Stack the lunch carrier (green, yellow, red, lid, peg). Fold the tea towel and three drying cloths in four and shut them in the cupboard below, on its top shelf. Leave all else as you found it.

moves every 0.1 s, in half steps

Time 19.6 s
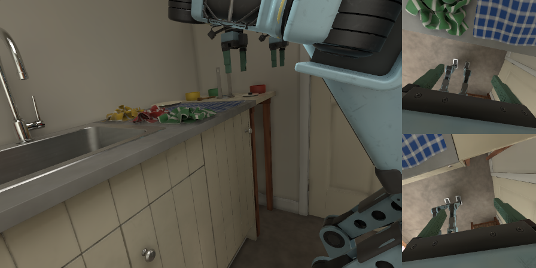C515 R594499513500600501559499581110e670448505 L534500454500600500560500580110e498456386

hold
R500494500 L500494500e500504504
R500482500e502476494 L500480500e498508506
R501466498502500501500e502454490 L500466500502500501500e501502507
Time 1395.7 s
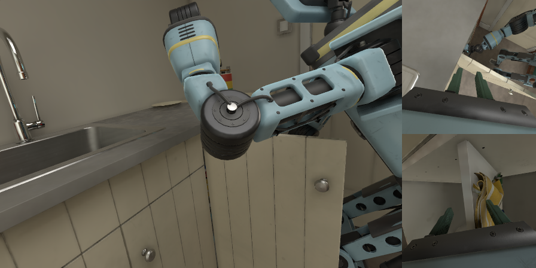C515 R498640474417546530457411516076e608576478 L505516415518588543593499463030e508521338

R492504509
R490504509
R489504511
R490504509
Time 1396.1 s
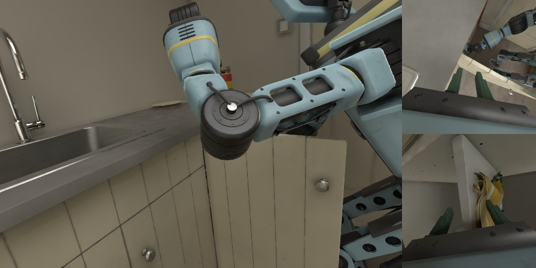C515 R496640476417546530457411516076e606575477 L505516415518588543593499463030e508521338

R492504508
hold
hold
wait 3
R500502500
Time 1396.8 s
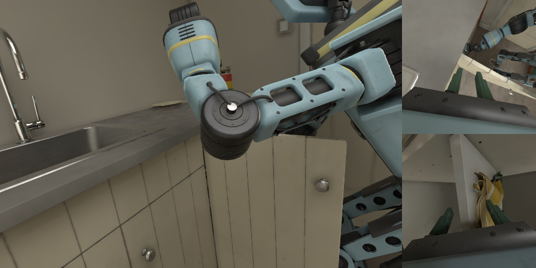C515 R495640477417546530457411516076e605574477 L505516415518588543593499463030e508521338

R502502501501500498507
R502500501
R502494501499500497509
R504492502
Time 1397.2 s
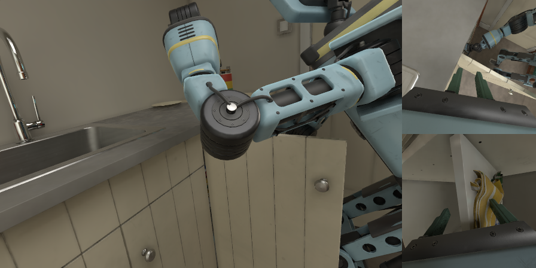C515 R496640477417548530455412517092e606575478 L504516415518588543593499463030e508521338

R504492500501500498508
R506490496
R511490494
R521492492
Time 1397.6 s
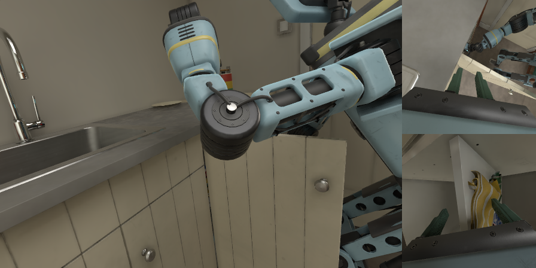C515 R498638476418548530455412516100e608576480 L504516415518588543593499463030e508521338

R530492487
R537490485
R539490484
R539490486497502501500
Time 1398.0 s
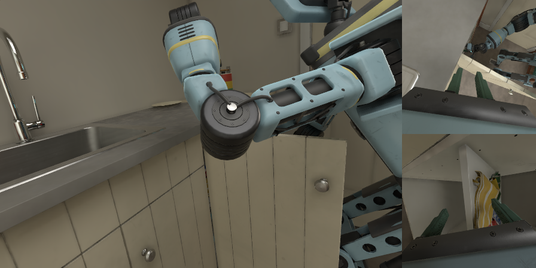C515 R506636473418548530455412516100e617580484 L504516415518588543593499463030e508521338

R536488487495504502497
R530486491490508502500
R525484498485514504500
R521484502480518507500
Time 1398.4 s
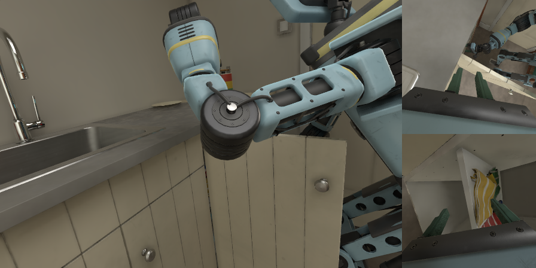C515 R513632471419549532459413528097e624583485 L504516415518588543593499463030e508521338

R519484502477520508497
R517482501477520508500
R519482502477520508500
R519482502475520507500
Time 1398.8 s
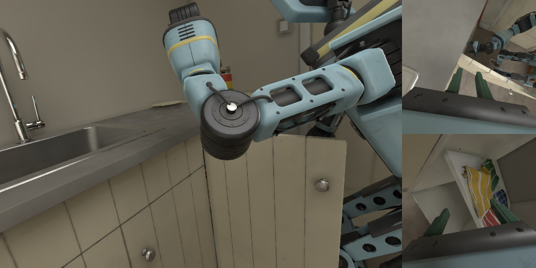C515 R517629472421550535469418549094e629585483 L504516415518588543593499463030e508521338

R519482502476520505495e519506497
R519482502478520506500
R518482503477520508500
R519482502477520508500
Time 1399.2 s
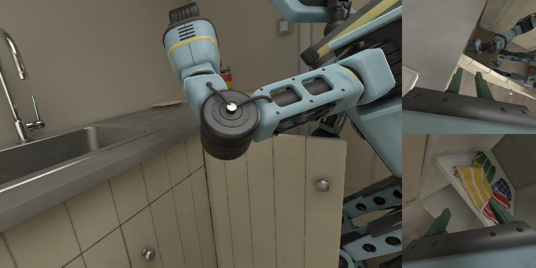C515 R521625472424553537482427566089e633587481 L504516415518588543593499463030e508521338

R519482502477520508496
R519484502477520508500
R516482504478520506500
R515480506476518505500
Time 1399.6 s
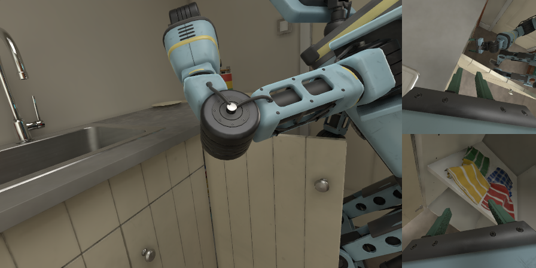C515 R525621473427556539496440580085e638588478 L504516415518588543593499463030e508521338

R514480508475518507497
R512482512477520508500
R511480511477520508500
R511480511478520506500
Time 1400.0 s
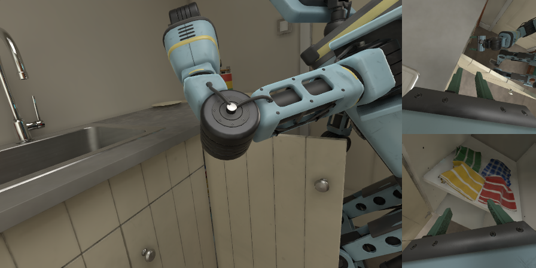C515 R528616475429559539511456589082e641589475 L504516415518588543593499463030e508521338

R511480511478520506497
R510480513477520508500
R510480513475520507500e505500489
R511482511476520505500e505500489
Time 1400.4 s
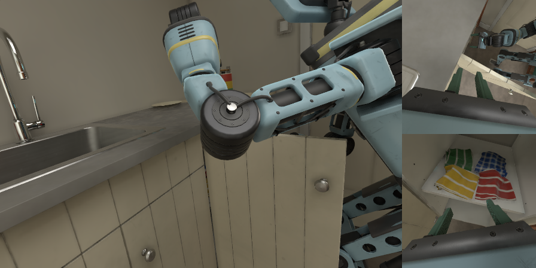C515 R530612478432563538527473592079e642590471 L504516415518588543593499463030e508521338

R511480511478520506497e504500484
R511480511477520508500e505502483
R511480511477520508500
R511482511478518506500
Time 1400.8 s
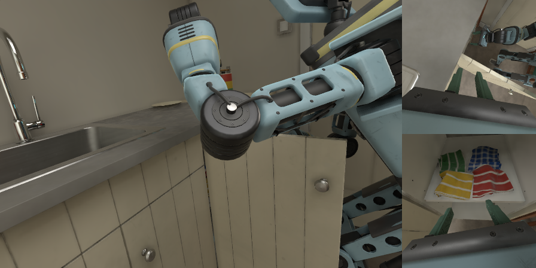C515 R533608480435566537542491590076e643590468 L504516415518588543593499463030e508521338

R509484510482516506500
R506490507488510503500
R503494503493506501497
R502498501497502501497
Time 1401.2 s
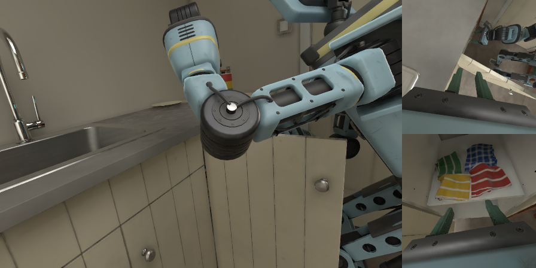C515 R534606481436568536548500588073e644590465 L504516415518588543593499463030e508521338

hold
hold
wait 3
B504500500
B516500500
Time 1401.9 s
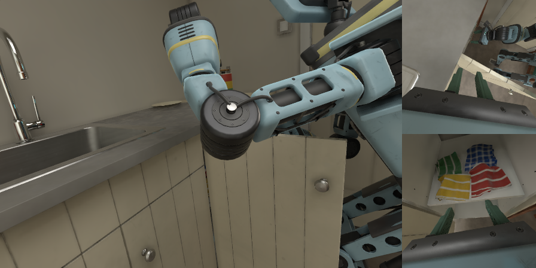C515 R534606482435567536548500588073e643590466 L504516415518588543593500463030e508521339

B528500500
B531500500
B521500500
hold
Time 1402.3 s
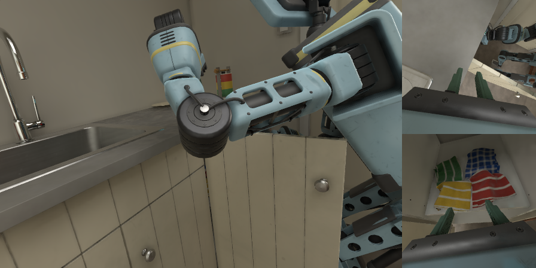C515 R524606488436568535548500588073e634590472 L494516421518588543593499463030e498521345

hold
hold
hold
hold
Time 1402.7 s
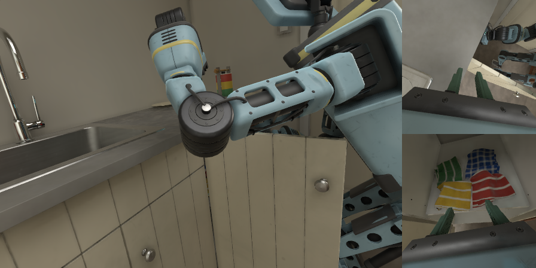C515 R524606487435568536548500588073e634590471 L495516421518588543593499463030e499521344

hold
hold
R496502500
R489504500500500500497
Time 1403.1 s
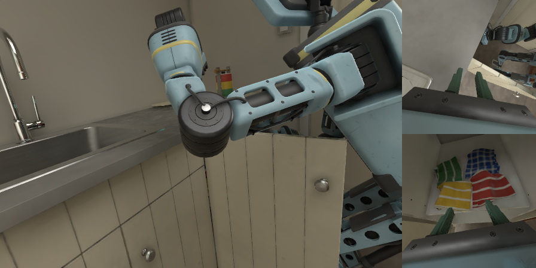C515 R524606487435567536548500588073e634590471 L495516421518588543593499463030e499521344

R477508499499500497500
R467512497497498497500
R456514496497498497497
R453516497498498495494
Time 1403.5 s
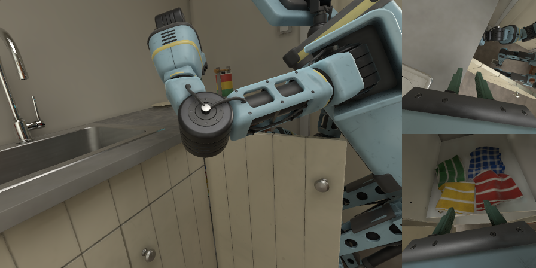C515 R517608487437569534547500588067e627589471 L495516421518588543593499463030e499521344

R451516497498498495500
R451516497497498497496
R449516498497498497500
R450518500497498497500
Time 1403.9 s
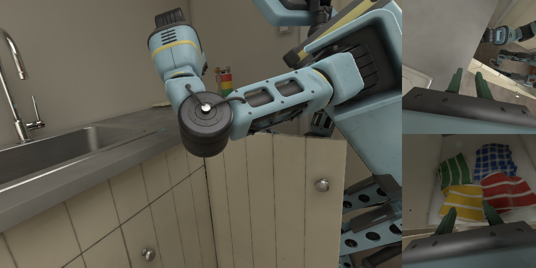C515 R506612486439572532546500589060e616586471 L495516421518588543593499463030e499521344

R450520505
R450520509
R450520511
R451522514e453476519
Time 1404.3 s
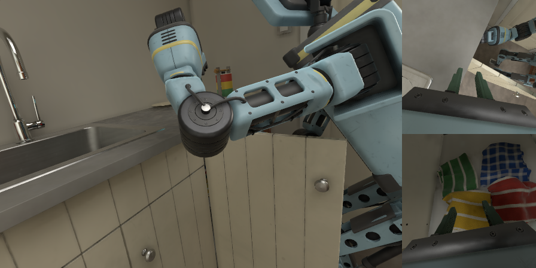C515 R495617488439573531546500589060e606581473 L495516421518588543593499463030e499521344

R455520513e453474528
R460518513e459474530
R473512508
R485506504
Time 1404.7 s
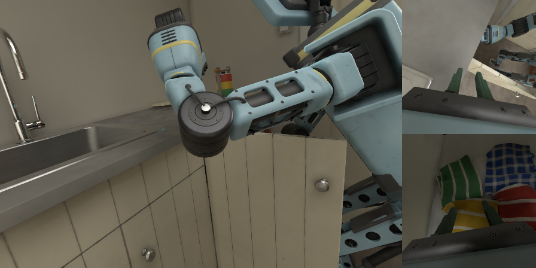C515 R486620491439573531546500589060e597576478 L495516421518588543593499463030e499521344

R496502500
hold
hold
R500500500
R500500500501500498500
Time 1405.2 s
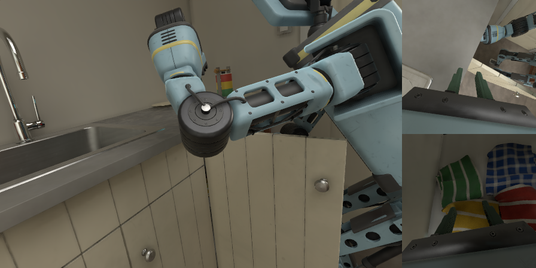C515 R486621491439573531545500589060e596575478 L495516421518588543593499463030e499521344

R499502502
R497504503
R498510506
R496516509
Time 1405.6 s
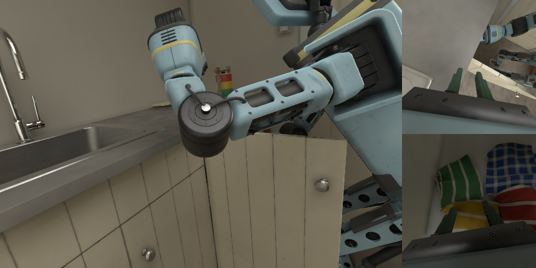C515 R485622491439573531545500589060e595575478 L495516421518588543593499463030e499521344

R495520511
R495520511
R495520507
R498518504
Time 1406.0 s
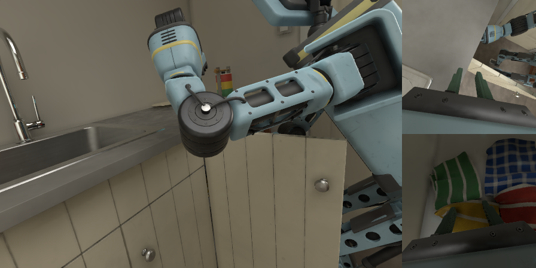C515 R484626493439573531545500589060e594573479 L495516421518588543593499463030e499521344

R499516502
R499514502
R500508500
R502506501
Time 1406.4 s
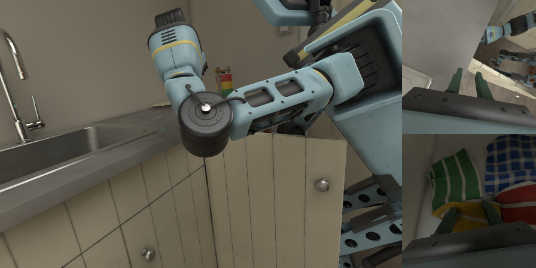C515 R484629494439573531545500589060e593573479 L495516421518588543593499463030e499521344

hold
hold
hold
R500502500
R500504500
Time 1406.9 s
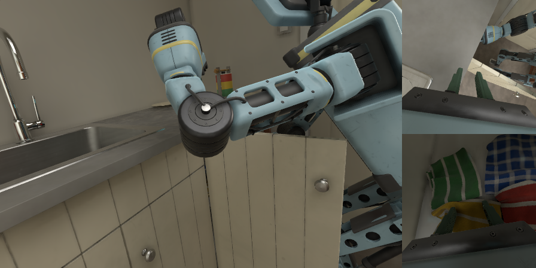C515 R484629494439573531545500589060e593573479 L495516421518588543593499463030e499521344

R500506500
R500506500
R500506500
R500506500
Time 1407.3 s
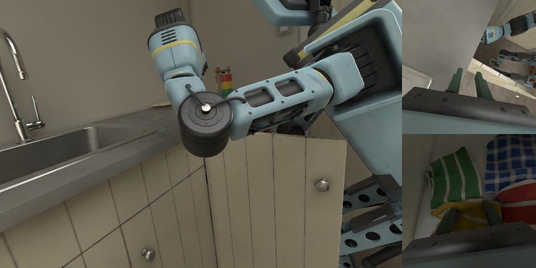C515 R484630494439573531545500589060e593573478 L495516421518588543593499463030e499521344

R500506500
R500506500
R500506500
R502506501
hold
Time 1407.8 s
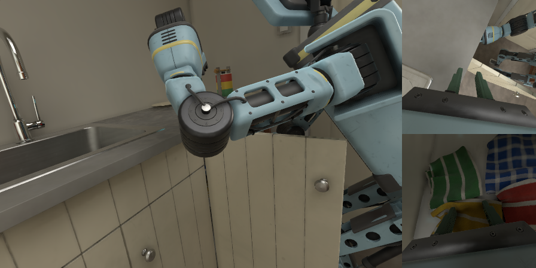C515 R484631494439573531545500589060e592573478 L495516421518588543593499463030e499521344

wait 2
R502506501498500499500
R502508501
R502508501498500499500
R503508499
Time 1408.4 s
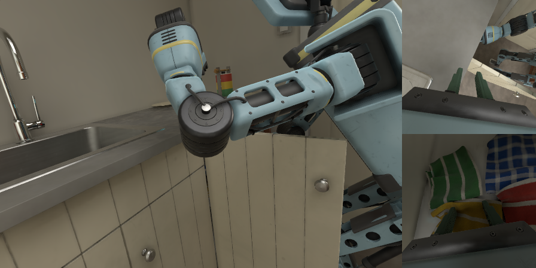C515 R484631494438573530545501589060e593573479 L495516421518588543593499463030e499521344

hold
R503510499
R509510495
R515510489
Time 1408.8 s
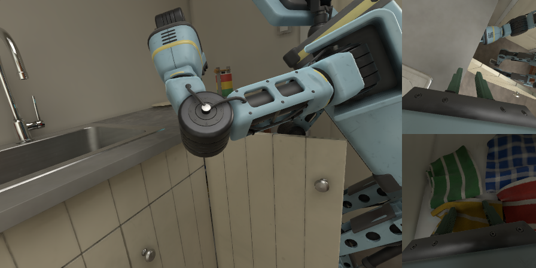C515 R485631493438572530545502589060e593573478 L495516421518588543593499463030e499521344

R522510485
R522510485
R522510485
R522510485
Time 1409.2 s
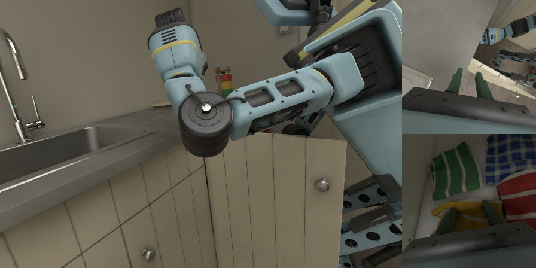C515 R488631490438572530545502589060e598576477 L495516421518588543593499463030e499521344

R522510485
R521510487
R521512487
R523510486
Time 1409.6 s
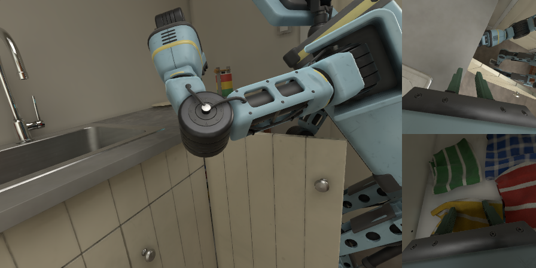C515 R492631487438572530545502589060e602579475 L495516421518588543593499463030e499521344

R523510486
R522510485
R522510485
R522510485
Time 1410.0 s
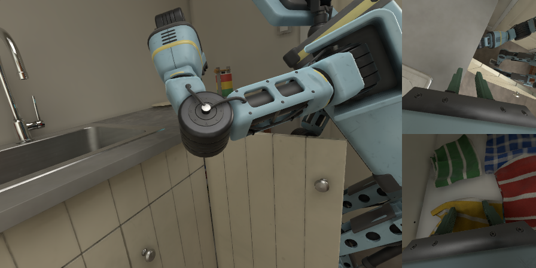C515 R496631484438572530545502589060e606581474 L495516421518588543593499463030e499521344

R521510487
R521510487
R521510487
R523510486
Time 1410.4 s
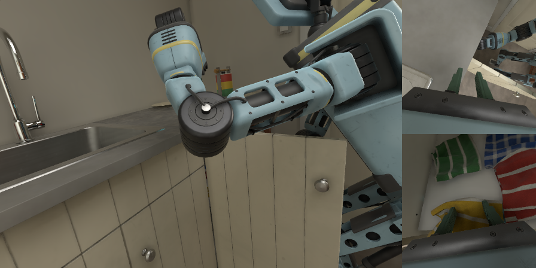C515 R500631481438572530545502589060e610583472 L495516421518588543593499463030e499521344

R523510486
R521510487
R513510490
hold
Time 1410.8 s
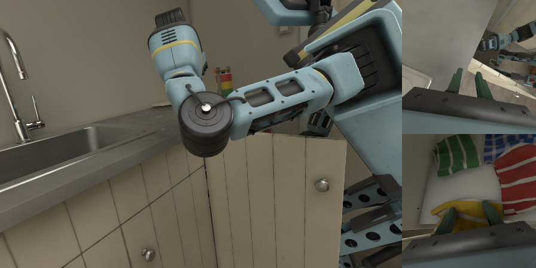C515 R502631479438572530545502589060e613584470 L495516421518588543593499463030e499521344

hold
hold
hold
hold
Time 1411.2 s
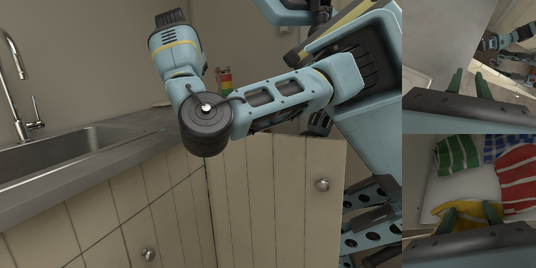C515 R502631479438572530546502589060e613584470 L495516421518588543593499463030e499521344

hold
hold
hold
hold
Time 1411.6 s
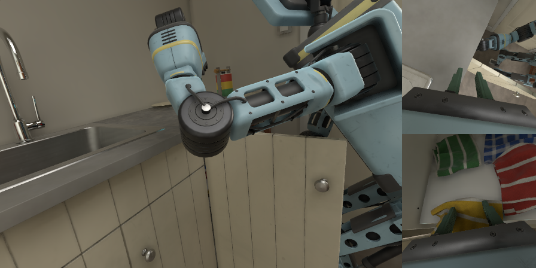C515 R502631479438572530546502589060e613584470 L495516421518588543593499463030e499521344

hold
hold
hold
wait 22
R504510500499498497500
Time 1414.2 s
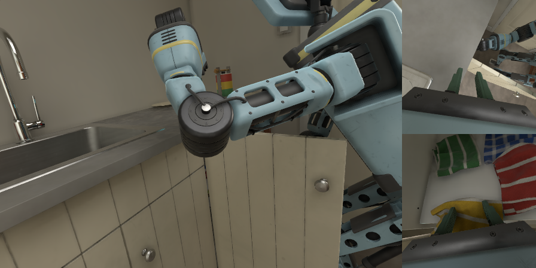C515 R502631479438572530546502589060e613584470 L495516421518588543593499463030e499521344

R503510499499492497500
R503510499499486497500
R503510499499484497500
R503510499501484498500
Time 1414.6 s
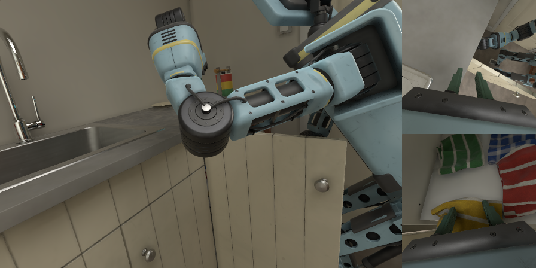C515 R502631479436572525538502593060e614585473 L495516421518588543593499463030e499521344

R503510499501484498500
R503510499499484497500
R503510499499484497500
R503510499501484498500
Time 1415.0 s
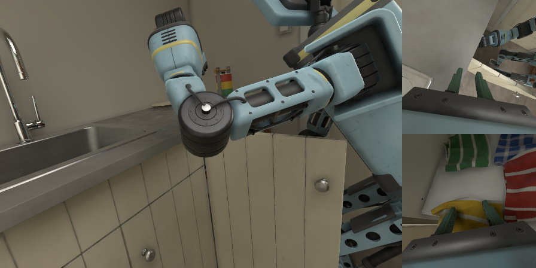C515 R502631479433572517527502596060e616585478 L495516421518588543593499463030e499521344

R501510498501484498500
R500510500500484496500
R503510499500484496500
R503510499499486497500
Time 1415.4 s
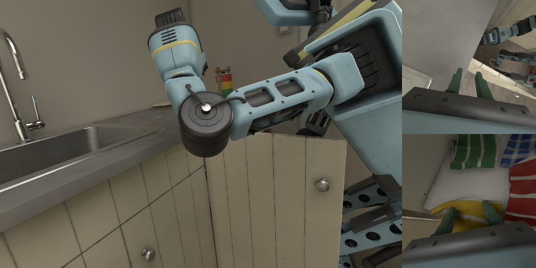C515 R502631478432572509516502599060e616585483 L495516421518588543593499463030e499521344

R503510499501492498500
hold
hold
hold
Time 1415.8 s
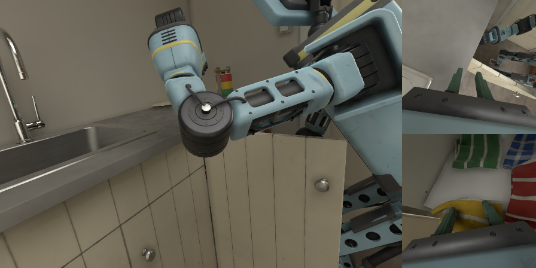C515 R502631478431572507512502599060e616585484 L495516421518588543593499463030e499521344

hold
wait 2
R498510504
R494510508499502497500
R491510511499506497500
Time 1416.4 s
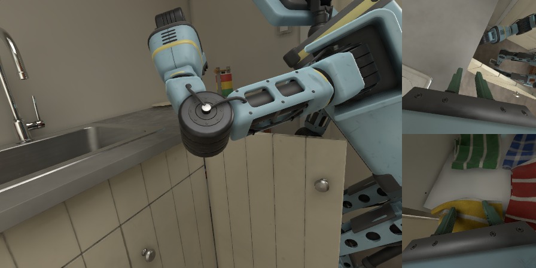C515 R501631479431572508513502599060e616585484 L495516421518588543593499463030e499521344

R490510513501508498500
R490508513501506498500
R490510513501506498500
R490510513499506497500
